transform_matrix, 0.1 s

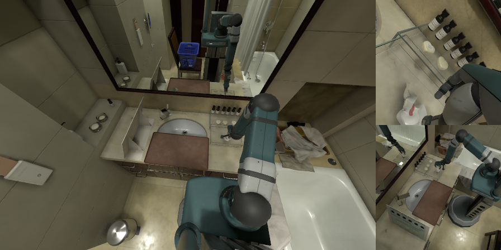R 587 -80 861, 3 -14 -99, 100 1 3, 22, tips 15 21 124, 15 73 126, 6 43 74. Base. Head 8 55. Camera 12 183 1756, 57 8 -82, 14 -99 0
matrix: -0.007 0.999 0.035 0.587 0.990 0.012 -0.140 -0.080 -0.140 0.033 -0.990 0.861; gripper: 0.022; thumb: 0.015 0.021 0.124; index: 0.015 0.073 0.126; middle: 0.006 0.043 0.074
base: 0.000 0.000 0.000
head: 0.140 0.959

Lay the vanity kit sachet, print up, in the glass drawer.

matrix: 0.086 0.993 0.078 0.566 0.993 -0.078 -0.094 -0.084 -0.087 0.086 -0.993 0.878; index: 0.015 0.072 0.126; middle: 0.006 0.044 0.074
head: 0.140 0.957
